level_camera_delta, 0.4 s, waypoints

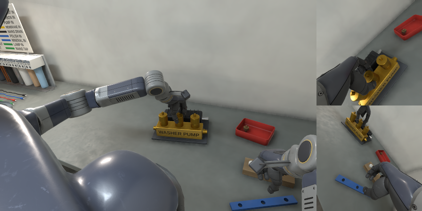R 247 498 373, 0 100 0, 0 0 100, 27, tips 15 26 124, 24 68 126, 6 68 125, -10 40 67, -21 39 60. L 33 495 715, 0 100 -1, -56 0 -83, 29, tips 18 -25 124, 23 -69 125, 5 -69 125, -10 -43 56, -22 -42 51. Base. Camera 594, -6 51 86, 99 11 0

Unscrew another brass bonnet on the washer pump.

R501500500500500500499t500500500i500500500m500500500r500500500l501500500 L501502499501401500485t502464485i497520494m500518493r500500500l501501500 B500500500
